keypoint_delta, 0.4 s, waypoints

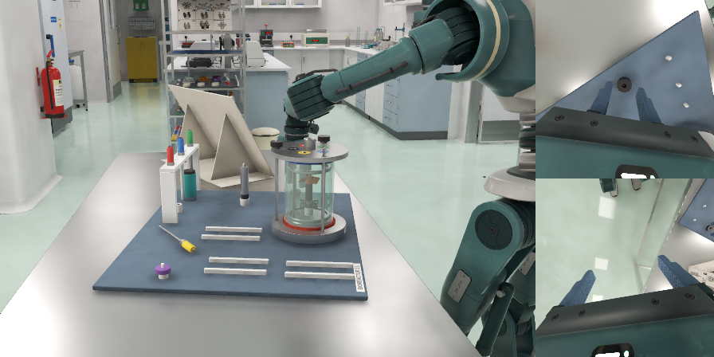R 464 96 1620, 0 100 0, -86 0 -51, 110. L 76 421 1462, 0 100 0, 64 0 -77, 42. Base. Camera 474, 0 27 96, 100 0 0

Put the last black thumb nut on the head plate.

L499527500500499499500500499 B500500500
